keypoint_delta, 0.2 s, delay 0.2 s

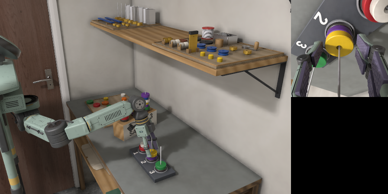R 14 746 1103, 26 96 -10, 35 1 94, 58. Base. Camera 822, -1 39 92, 100 2 0

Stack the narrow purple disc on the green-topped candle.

R500466500499500500499499500 B500500500
